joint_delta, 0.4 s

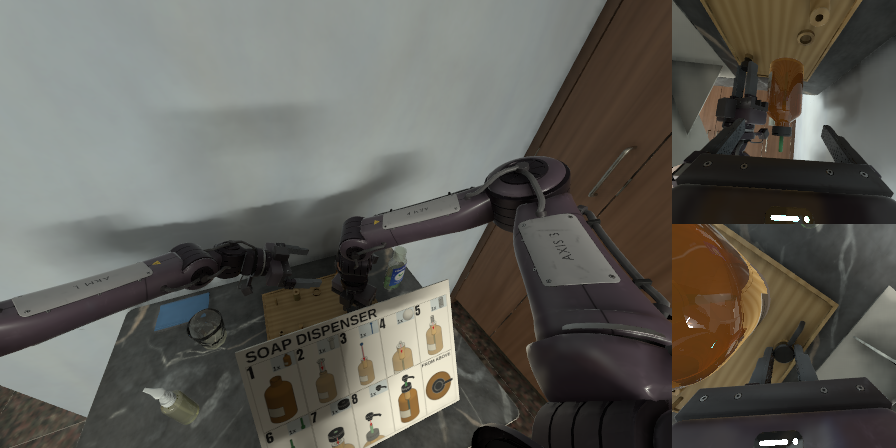R joints 103 36 -128 102 -59 5 26, 466 -191 44, 0 0 -100, -80 -60 0, 29. L joints 89 28 -111 85 -10 27 76, 554 -96 172, 3 -88 -47, 100 4 0, 110. Torso joints 677. Base. Camera 138 -29 650, 74 -26 -62, -33 -95 0

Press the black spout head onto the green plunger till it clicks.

R536515517522465524505492 L500500500501500499500500 B500500500
